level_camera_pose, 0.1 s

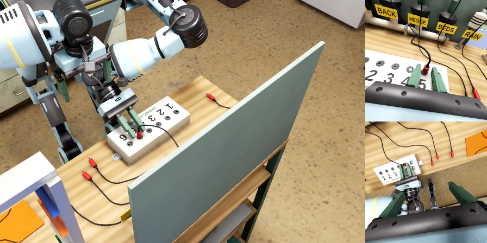R -217 709 712, 0 100 0, -78 0 -63, 110. L -102 908 730, 61 49 -62, -72 0 -70, 27. Camera 981, 3 76 65, 100 -4 0
R446677428500600500422500437110 L474727433561549438428500430027

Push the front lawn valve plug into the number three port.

L473725435558554440428500431027
